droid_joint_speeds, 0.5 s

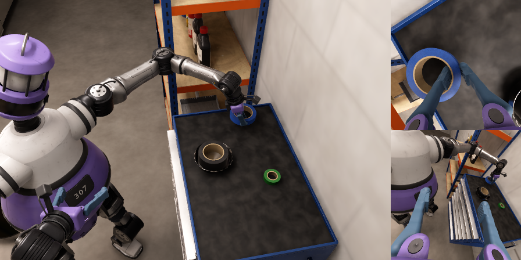R joints 76 31 -36 101 -47 89 -40, 365 -71 1279, -43 79 -44, 85 52 10, 100. L joints 79 86 -73 90 -103 80 38, 471 623 1021, 28 18 -94, 55 -83 0, 16. Torso joints 252. Camera 858 -259 2003, -39 55 -74, 82 57 -1

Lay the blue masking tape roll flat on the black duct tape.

[0.00, 0.00, 0.00, 0.00, 0.00, 0.00, 0.00, 0.00, 0.10, -0.12, 0.17, 0.41, 0.04, 0.33, 0.20, 1.00, 0.000]
